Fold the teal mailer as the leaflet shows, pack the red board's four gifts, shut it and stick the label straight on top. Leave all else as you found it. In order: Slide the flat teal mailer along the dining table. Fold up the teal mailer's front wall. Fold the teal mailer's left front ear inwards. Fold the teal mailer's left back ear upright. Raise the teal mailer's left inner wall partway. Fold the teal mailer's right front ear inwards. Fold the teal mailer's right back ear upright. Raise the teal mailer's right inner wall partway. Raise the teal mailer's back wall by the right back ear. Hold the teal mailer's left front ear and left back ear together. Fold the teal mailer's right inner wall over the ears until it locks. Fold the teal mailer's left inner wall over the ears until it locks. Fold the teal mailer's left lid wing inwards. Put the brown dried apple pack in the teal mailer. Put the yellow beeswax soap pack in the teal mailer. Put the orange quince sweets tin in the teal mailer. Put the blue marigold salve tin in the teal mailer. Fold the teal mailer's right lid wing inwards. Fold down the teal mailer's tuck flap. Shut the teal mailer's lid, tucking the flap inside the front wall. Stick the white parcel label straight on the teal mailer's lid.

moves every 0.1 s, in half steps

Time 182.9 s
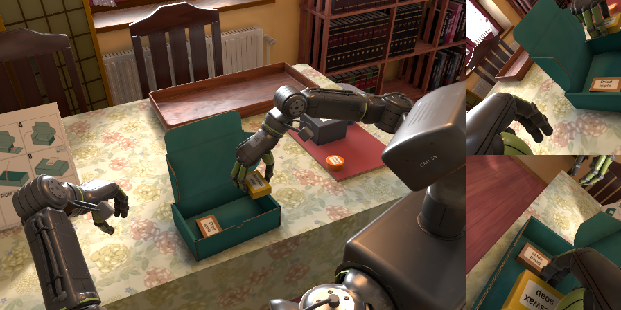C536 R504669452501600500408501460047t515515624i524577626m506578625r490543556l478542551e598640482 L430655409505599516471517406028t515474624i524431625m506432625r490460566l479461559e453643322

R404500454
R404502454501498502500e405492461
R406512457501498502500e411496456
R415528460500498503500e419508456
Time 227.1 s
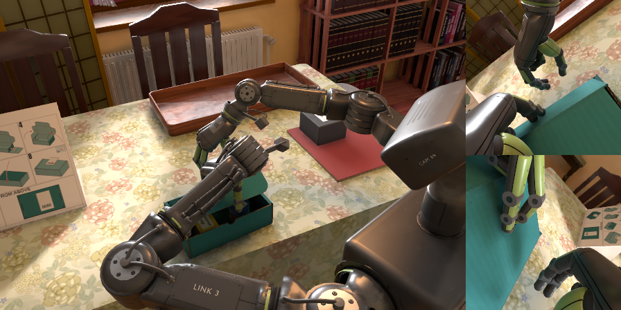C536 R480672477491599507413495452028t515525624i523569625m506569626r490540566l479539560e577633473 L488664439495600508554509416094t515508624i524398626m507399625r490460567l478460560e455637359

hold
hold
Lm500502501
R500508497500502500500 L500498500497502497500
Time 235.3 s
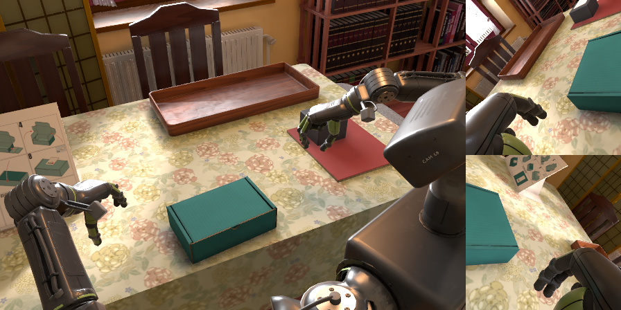C536 R547656474484599505406483528028t515525624i524568625m506569626r490540566l479539560e653626474 L427655409505598517471517406084t515503624i524403626m506404626r490460566l478461559e453642324

R503498500
L503498500
hold
R503498500
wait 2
B503499497
B512495488
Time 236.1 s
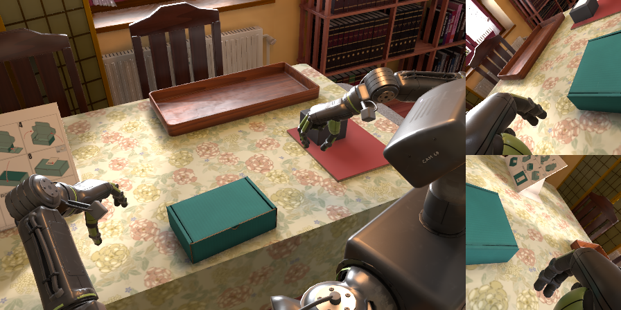C536 R547656474484599505406483528028t515525624i524568625m506569626r490540566l479539560e653626474 L427655409505598517471517406084t515503624i524403626m506404626r490460566l478461559e452642324

B526490474
L501500510 B539485460
B548481451
B552479447
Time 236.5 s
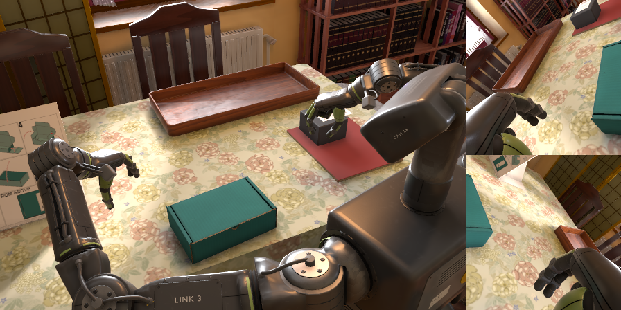C536 R554656489484599507409483537028t515525624i524568625m506569626r490540566l479539560e660626481 L428655435507598516463518409084t515503624i524403626m506404626r490460566l478461559e444642354

B551480447
B546482452
B537485461
B525490474
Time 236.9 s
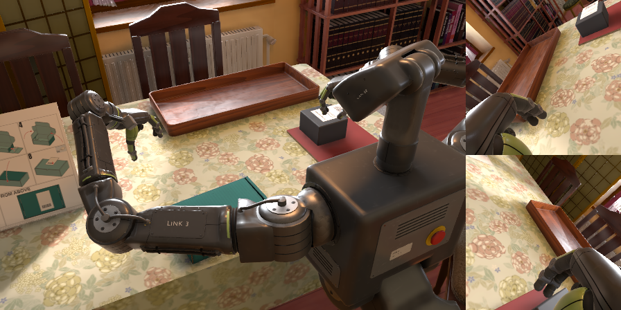C536 R568656517486599509416483551028t515525624i524568625m506569626r490540566l479539560e670626489 L435655484509599514448517416084t515503624i524403626m506404626r490460566l478461559e438642394

B511496488
hold
hold
hold
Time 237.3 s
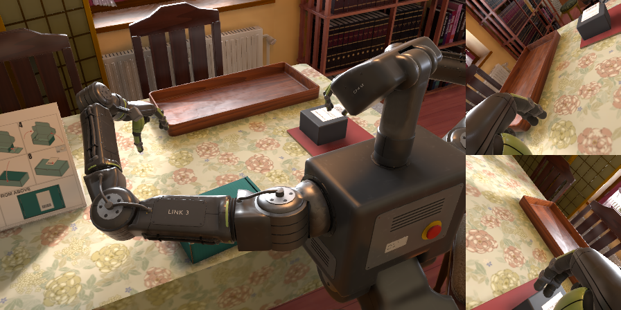C536 R571655518486598510417483553028t515525624i524568625m506569626r490540566l479539560e672626489 L437654488509598515447517417084t515503624i524403626m506404626r490460566l478461559e438642400

hold
hold
hold
hold
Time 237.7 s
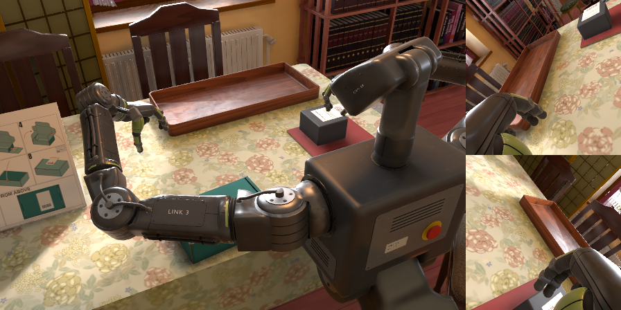C536 R570656519486599509417483553028t515525624i524568625m506569626r490540566l479539560e672626490 L437655490509599514447517417084t515503624i524403626m506404626r490460566l478461559e438642400

hold
Rt500499500i500501501
Rt500492502i500510503m500505501r500499504l500500501
Rt500479502i499523502m500517502r500499521l501497511
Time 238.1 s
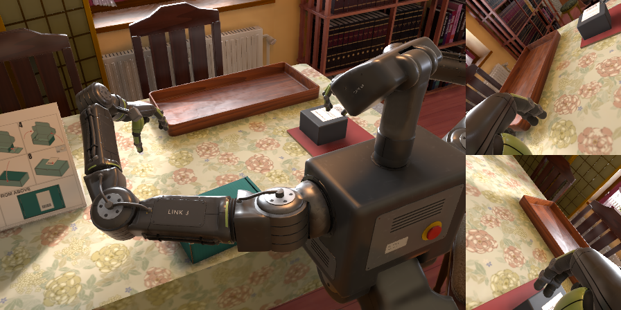C536 R570656519486599509417483553031t515524625i524571627m506569626r490540567l478539560e672626490 L437655489509598514447517417084t515503624i524403626m506404626r490460566l478461559e438642400

Rt500470500i498528500m499529501r498523549l500507536
Rt500470497i497525497m498531499r497554551l494538547
Ri498516496r498566532l492561533
Rm499511498r500541509l493553510
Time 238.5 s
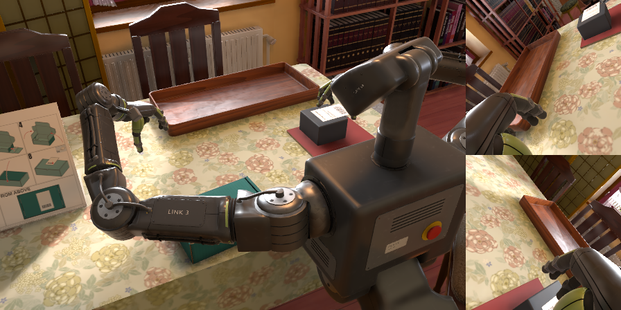C536 R570656519486599509417483553096t515491624i521602625m505602626r487585623l474571609e672626490 L437655489509598514447517417084t515503624i524403626m506404626r490460566l478461559e438642400

Rr501518499l498529495
Rr500508499l500513494
R507498505500496503500t500515501i500492500m500490500r500492499l501481503e505514496 Le498508504
R516496515502490509500t500516502i500491500m500488500l501476505
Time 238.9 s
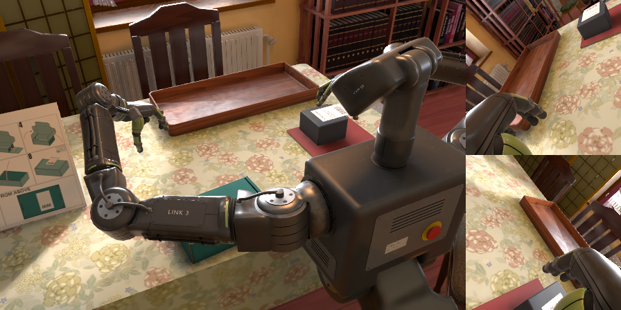C536 R571656519485598509416482552096t515491624i521601626m504604625r488603622l472598605e672627489 L437655489509598515447517417084t515503624i524403626m506404626r490460566l478461559e438643400

R525494526503486513500t500515501m500488500l501493504
R528490529506484516500t500511500i500492499m500488500r500489500l500496500
R526494530506482516500t500510500i500490500m500488500r500488500l500491499
R526494530505482514500t500511500i500489500m500488500r500488500l500491499
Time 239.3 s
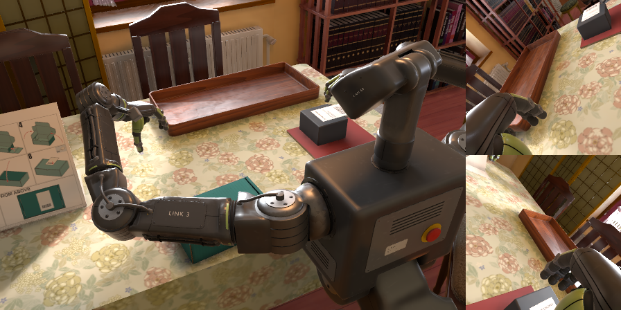C536 R576655526473596510413471541064t515509625i521587625m505587626r488586622l473579610e678632484 L437655489509598515447517417084t515503624i524403626m506404626r490460566l478461559e438643401

R526494530505484514500t500510500i500488500m499488500r500488500l500492499
R526494530505484514500t500509500i500489500m499488500r500488500l500496500
R526496530505484514500t500509500i500488500m500488500r500490500
R526498530505484514500t500502499i500498499m500499499r500495500l500500501
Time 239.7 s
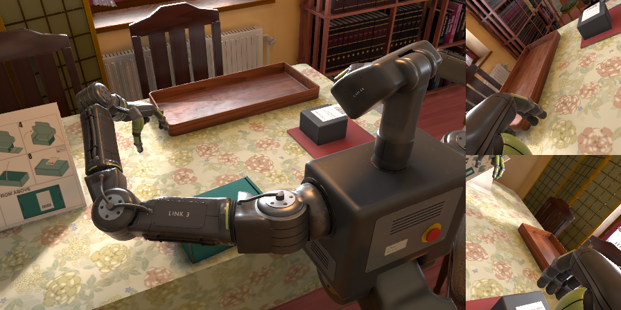C536 R580654532463593509413462531041t515519625i521575626m504575626r488573622l472572609e681635481 L437655489509598514447517417084t515503624i524403626m506404626r490460566l478461559e438643401

R526498530506482516500t501514497i500492499m500496499r500497500l500499500
R526502530506482516500t500502500i500498500m500499500
R526506530505484514500t501515497i500490499m500493499l500499500
R525508529505484514500t500497501i501500500m500498500
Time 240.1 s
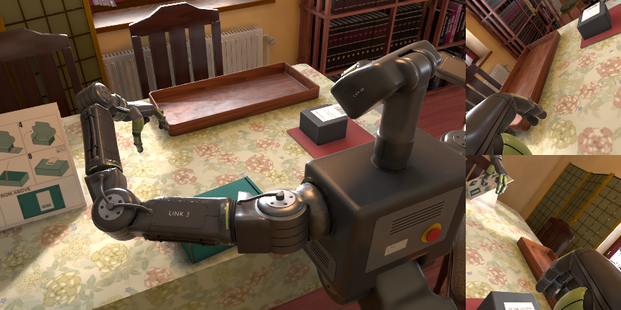C536 R586654539451587507415450517025t515528624i521567625m504569625r488569622l472570609e681638481 L437655489509598514447517417084t515503624i524403626m506404626r490460566l478461559e438643401

R525512529505482514500t501508498i500495499m500498499
R524514527505482514500t499493502i500504501m500501501
R522516528506484516500
R521520527506484516500
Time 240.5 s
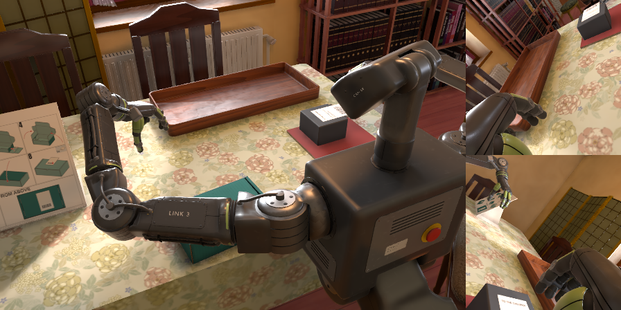C536 R591657546440580503420440504025t515528624i521567625m504568625r488569622l472571610e679640484 L437655489509598514447517417084t515503624i524403626m506404626r490460566l478461559e438643401

R522520526505482514500
R522520526505482514500e473528527
R521520527505484514500e468540531
R521522527505484514500e464546529
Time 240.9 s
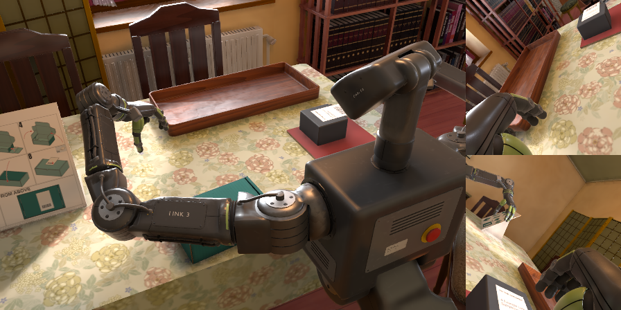C536 R595661551432574498427432493028t515525625i521568626m504568625r488569622l472571610e673646490 L437655489509599514447517417084t515503624i524403626m506404626r490460566l478461559e438643401

R521522527505484514500e458540531
R522522526505484514500e451536535
R521520527505484514500e441532539
R521520527505484514500e428528542
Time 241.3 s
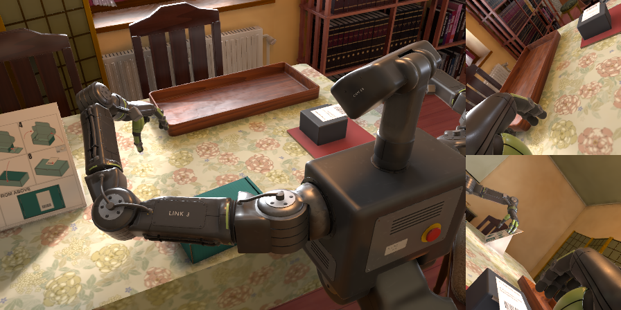C536 R599666557425565492436425482028t515525625i521568626m504568625r488569622l472571610e663654497 L437655490509599514447517417084t515503624i524403626m506404626r490460566l478461559e438643401

R516518521504486510500
R507508508501492504500
hold
hold
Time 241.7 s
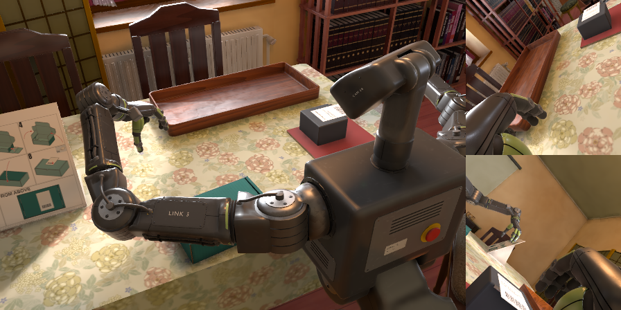C536 R602669560421560487443421476028t515525625i521568626m504568625r488569622l472571610e653656502 L437655490509599514447517417084t515503624i524403626m506404626r490460566l478461559e438643401

hold
hold
R476520497498500504500
R452542494498500510500e477548499
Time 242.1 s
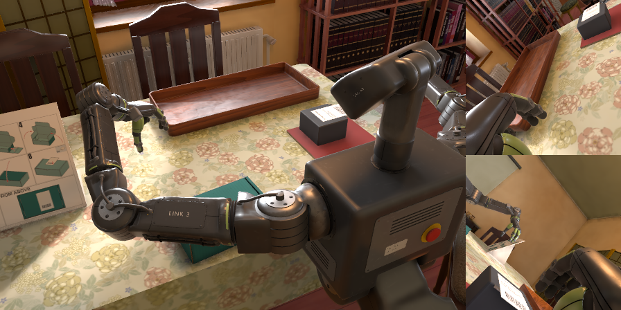C536 R600671560421560487444421477028t515525625i521568626m504568625r488569622l472571610e653657502 L437655489509598514447517417084t515503624i524403626m506404626r490460566l478461559e438643401

R444544491496500511500e476558494
R447530488495502510500e484552490
R458514486497502508500e491540489
R471506485498500507500e492530491
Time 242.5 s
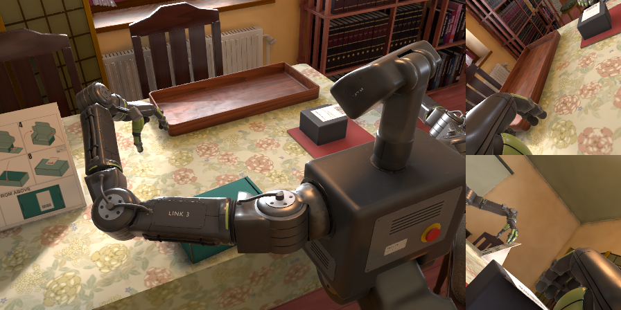C536 R588678558417553486450416479028t515525625i521568626m504568625r488569622l472571610e649668501 L437655490509599514447517417084t515503624i524403626m506404626r490460566l478461559e438643401

R485500492
R495498497
hold
Rt500507500i500494500m500495500r500495500l500495500
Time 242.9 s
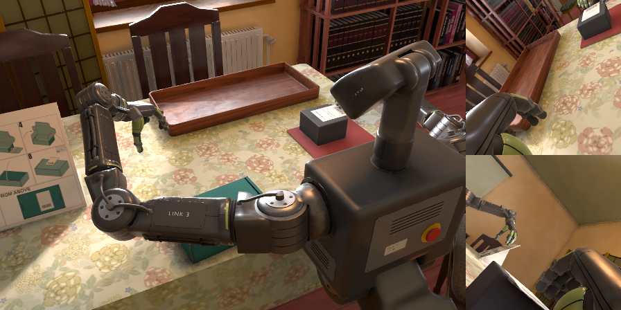C536 R586678557416552486451415479028t515525625i521568626m504568625r488569622l472571610e649670500 L437655489509599514447517417084t515503624i524403626m506404626r490460566l478461559e438643401

hold
Ri500494500m500495500r500495500l500494500
Rt500506500i500494500m500494500r500495500l500494500
Rt500505500i500494500m500495500r500495500l500494500
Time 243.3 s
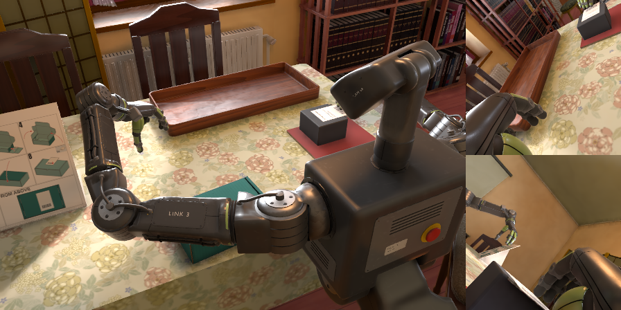C536 R586678557416552486451415479014t515532625i521561626m504562626r488563622l472564610e649670500 L437655489509598514447517417084t515503624i524403626m506404626r490460566l478461559e438643401

Rt500505500i500494500m500494500r500495500l501494500
Rt500506500i500494500m500494500r500495500l501493500
Rt500506500i500494500m500494500r500495500l500494500
Rt500506499i500498499m500494499r500495500l500495499
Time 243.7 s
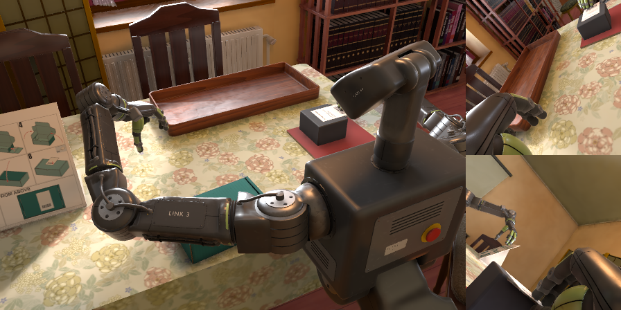C536 R587678557416552486451415479003t514538625i521556627m504555626r488556622l472555610e649670500 L437655489509598514447517417084t515503624i524403626m506404626r490460566l478461559e438643401

Rt501509497i500493498m500498499r500492500l500494499
Rt503522491i499485494m501495497
Rt505533482i498478490m501491494
Rt505534481i498476488m501489494r501494497
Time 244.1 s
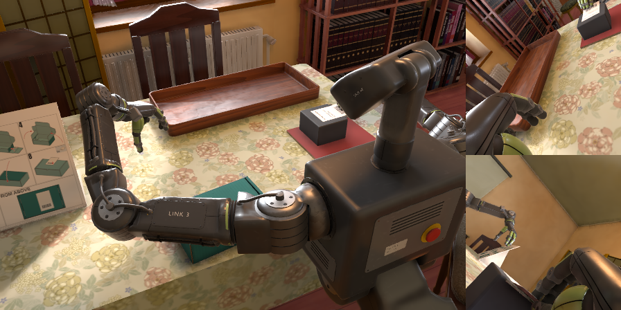C536 R586677557415551486452415479000t515542624i522555626m504554625r487551623l472550609e649670500 L437655489509598515447517417084t515503624i524403626m506404626r490460566l478461559e438643401

Rm500488494r501493496
Rr501492496
Rr501493497
Ri498477489m502490495
hold
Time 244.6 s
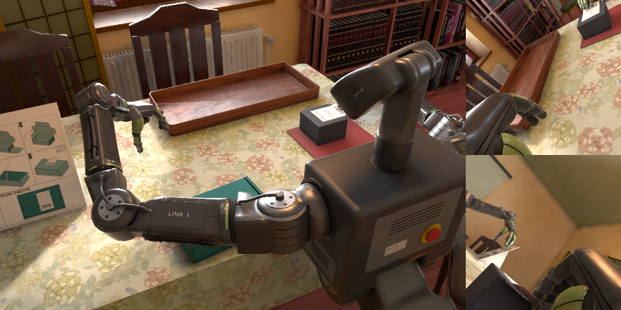C536 R586677557415551486452415479000t515543623i521554626m502553625r487550622l472550609e648670500 L437655489509598515447517417084t515503624i524403626m506404626r490460566l478461559e438643401

hold
R508470501e503498500
R517434504e503492503
R531416508e505478506
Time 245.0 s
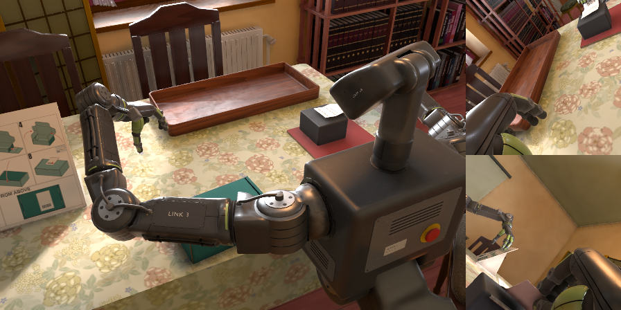C536 R587671557416552485451415479000t515545623i521554626m503553625r488546620l472550609e649670500 L437655490510598514447517417084t515503624i524403626m506404626r490460566l478461559e438643401

R539414508t504529484r500498499
R539418508
R536426508m502489494
R524454503
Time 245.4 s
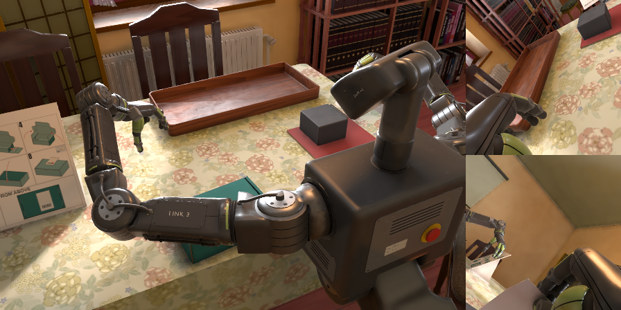C536 R596652560416552486451415479000t515545623i521554626m505554625r488544619l472550609e649662503 L437655489509598515447517417084t515503624i524403626m506404626r490460566l478461559e438643401

hold
R502496499
hold
R499498498
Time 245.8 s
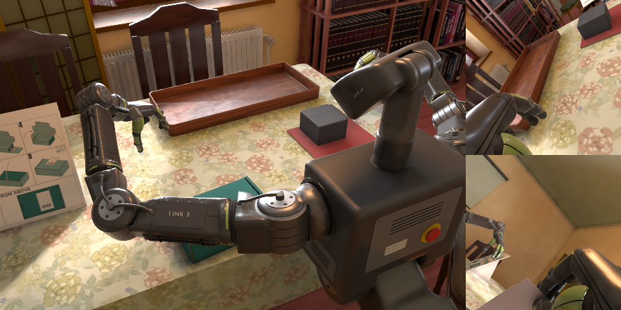C536 R597652560416552485451415480000t515545623i521554626m506554625r488544619l472550609e650660503 L437655490509599514447517417084t515503624i524403626m506404626r490460566l478461559e438643401

B495503500
B487509499
B478515498
Rt504528485m499488493 B470520497
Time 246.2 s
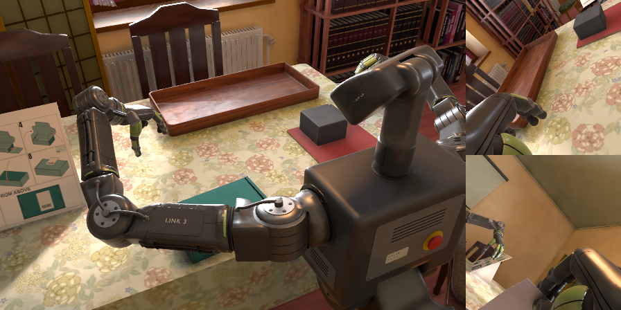C536 R596652552416552486451415480000t515545623i521554626m506554625r488544619l472550609e649661497 L436655483509599514446517417084t515503624i524403626m506404626r490460566l478461559e437643395

B462525496
B456530495
B451533495
B447535495
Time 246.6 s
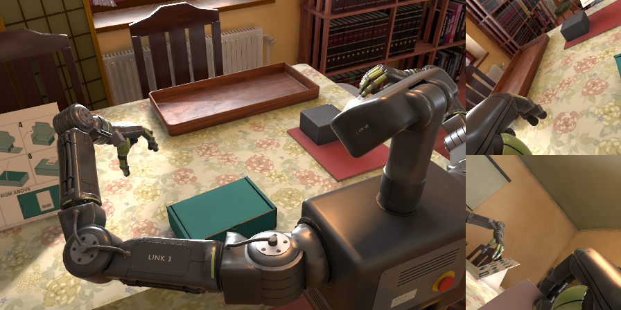C536 R594652528415552487451415480000t515545623i521554626m506554625r488544619l472550609e646661474 L433655461510599514445517418084t515503624i524403626m506404626r490460566l478461559e433643375

B445537495
B445537494
B446537494
B448535495
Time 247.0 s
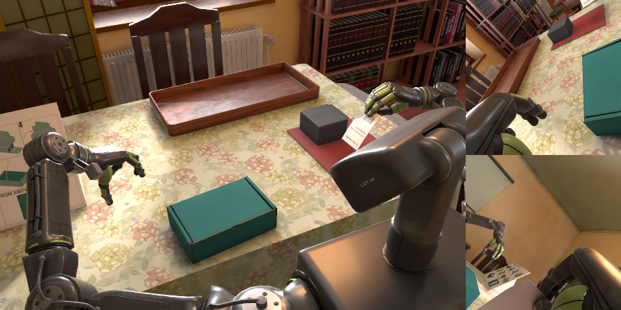C536 R591652502415552488451415481000t515545623i521554626m506554625r488544619l472550609e642661444 L429655437510598514444517419084t515503624i524403626m506404626r490460566l478461559e427643349

B452532496
B458528496
B464524496
B471519497
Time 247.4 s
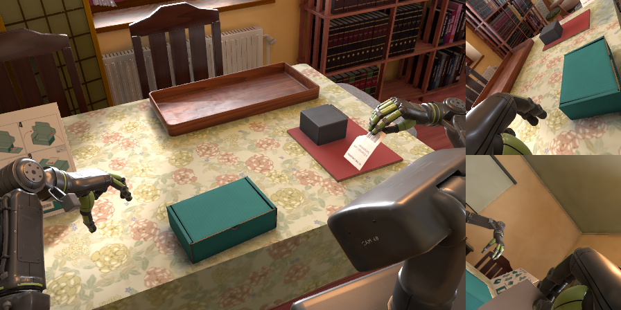C536 R587652477415552490450415482000t515545623i521554626m506554625r488544619l472550609e638660421 L425655415510598514443518420084t515503624i524403626m506404626r490460566l478461559e422643328

Rt505527486m499487493 B480513498
B490507499
hold
hold
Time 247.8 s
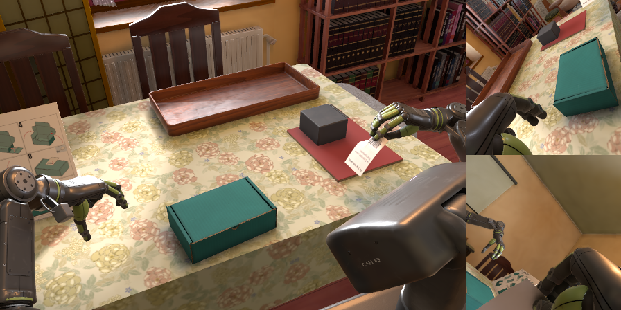C536 R587652472415552490450415482000t515544623i521553626m502553625r488544619l472550609e637660414 L424655410510598514443518420084t515503624i524403626m506404626r490460566l478461559e421643322

hold
hold
hold
hold
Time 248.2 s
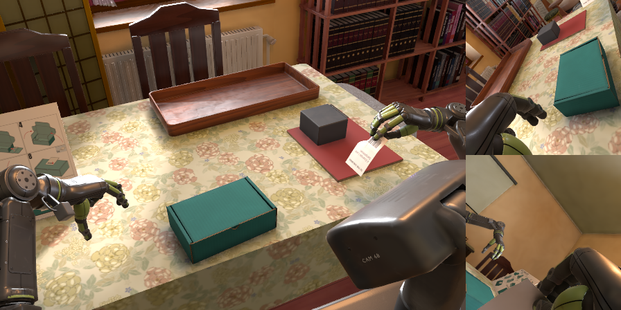C536 R587652473415552490450415482000t515544623i521553626m502553625r488544619l472550609e637660414 L424655411510598514443517420084t515503624i524403626m506404626r490460566l478461559e421643322

hold
Ri498477488m503489493
hold
hold
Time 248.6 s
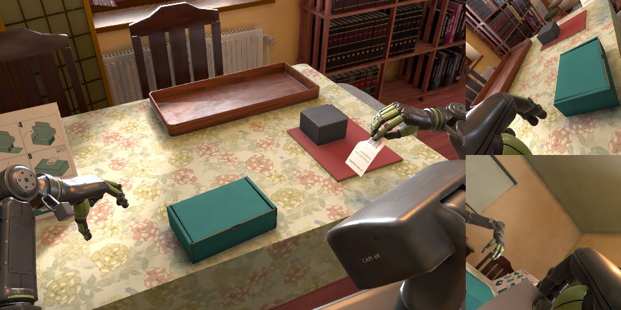C536 R587652473415552490450415482000t515544623i521553626m505553625r488544619l472550609e637660414 L424655411510599514443517420084t515503624i524403626m506404626r490460566l478461559e421643322

R471498491500512497500
R439496485499524496500t504527486m500487493e534552463
R425496478499530496500
R415494479499534496500
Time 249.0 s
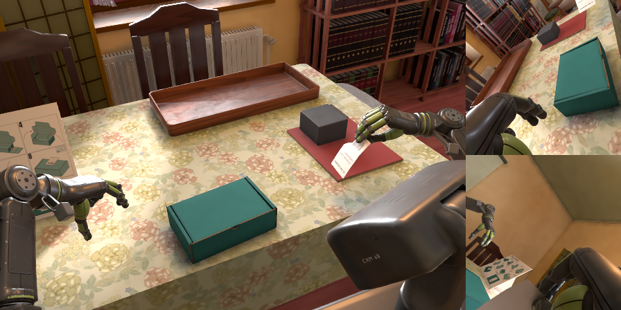C536 R574652471417555504445417492000t516544623i522553626m509553625r488544619l472550609e643668408 L424655411510598514443517420084t515503624i524403626m506404626r490460566l478461559e421643322

R405496477498538494500
R401496475500540494500m496486492
R402496474500540494500e525492483
R405496477499538496500e520470498
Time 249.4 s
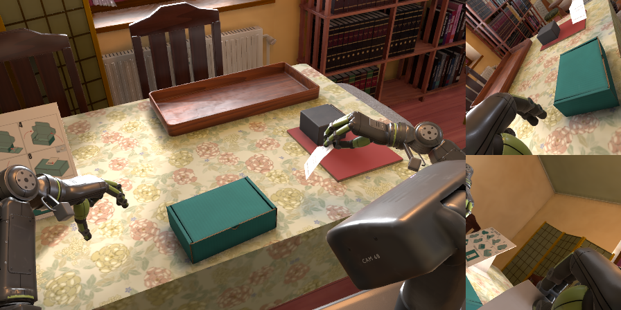C536 R553652467424560526440420509000t515544623i521553626m504553625r488544619l472550609e649671402 L424655411510598514443517420084t515503624i524403626m506404626r490460566l478461559e421643322

R415494479499534496500
R437494483500524497500t506527486m501487493
R460494487502516499500
R470498490500514500500
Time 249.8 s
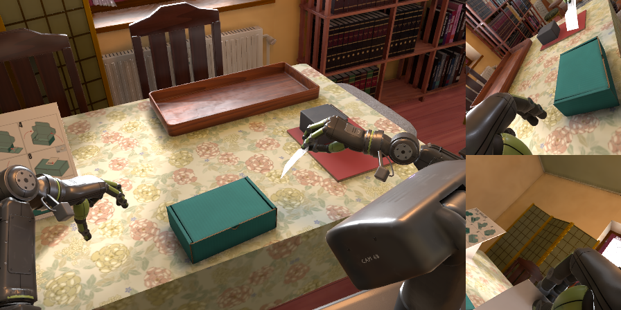C536 R541651465431561539441422519000t515544623i521553626m503553625r488544619l472550609e650661405 L424655411510599514443517420084t515503624i524403626m506404626r490460566l478461559e421643322

R471498491499512498500e492472515
R470496490500510497500e485488516
R468496491502512499500e469520516
R450496488500520497500e442560522
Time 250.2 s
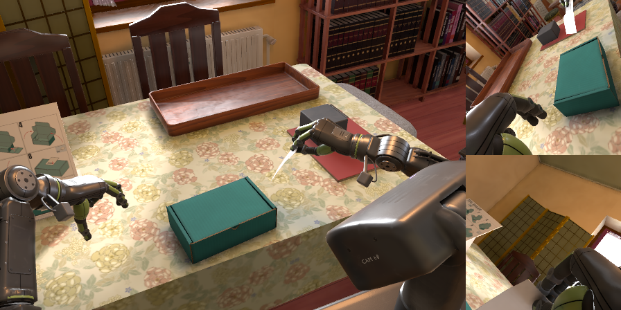C536 R534651463435562543441422523000t515544623i521553626m503553625r488544619l472550609e647659408 L424655411510598514443517420084t515503624i524403626m506404626r490460566l478461559e421643322

R431496486499528496500
R419494486499534496500
R409494484499538496500
R403492481500540494500
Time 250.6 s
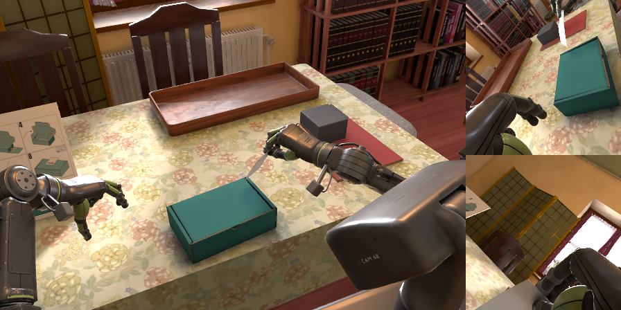C536 R517651461449565556446425538000t515544623i521553626m503553625r488544619l472550609e622674415 L424655411510599514443517420084t515503624i524403626m506404626r490460566l478461559e421643322

R402492479500540494500
R402496479499540493500e342498505
R401500475499540493500e345484493
R413506470502536493500e362482480
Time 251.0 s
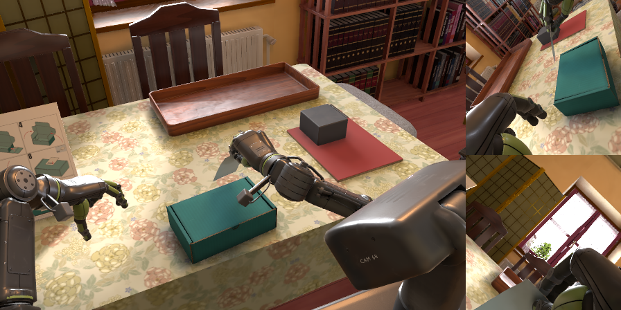C536 R494651456473568568457428555000t515544623i521553626m503553625r488544619l472550609e587675416 L424655411510598514443517420084t515503624i524403626m506404626r490460566l478461559e421643322

R433518466500530494500
R459518472500522494500
R484510485500510497500t505526487m502487492
hold
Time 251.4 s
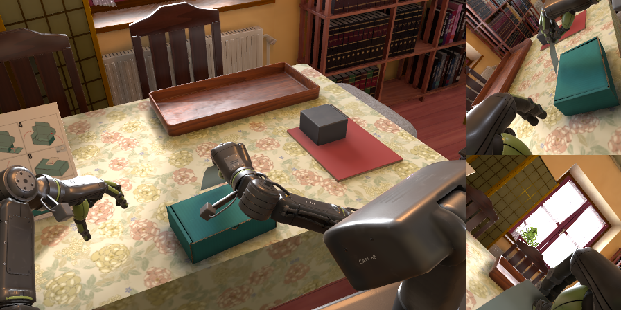C536 R486654452484569571463429560000t516544623i522553625m507553625r488544619l472550609e571674412 L424655411510598514443517420084t515503624i524403626m506404626r490460566l478461559e421643322

R503498500500500500500
Rm497486491
R503502497502502499500
R505510493505506493500
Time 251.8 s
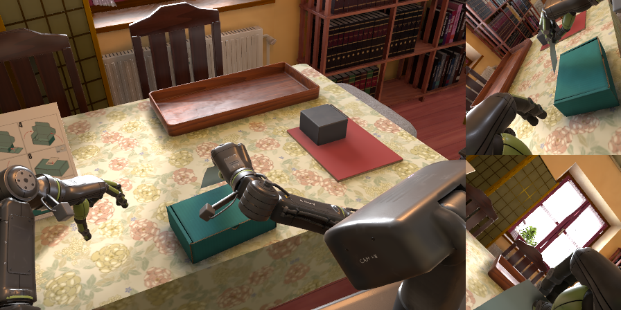C536 R486655452485568571463429560000t515544623i521553625m503553624r488544619l472550609e571674411 L424655411510598514443517420084t515503624i524403626m506404626r490460566l478461559e421643322

R508518491505508493500m502487492
R508520491502504496500m503489493
R511526482
R522534467496500498500
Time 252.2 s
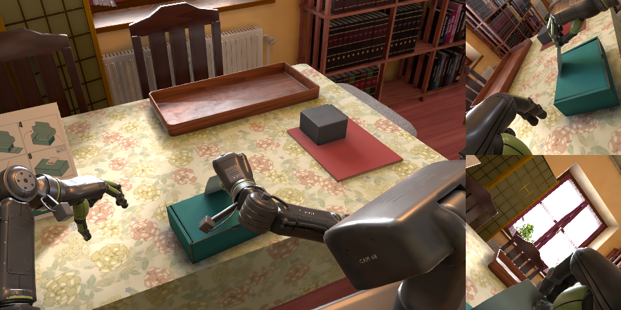C536 R488660449490568573462429560000t515544623i521553626m503552624r488544619l472550609e571676410 L424655411510598514443517420084t515503624i524403626m506404626r490460566l478461559e421643322

R527542458490500495500e512524492
R524544460488500492500m501488493
R519546467484500490500i497477488
R514548474484500490500
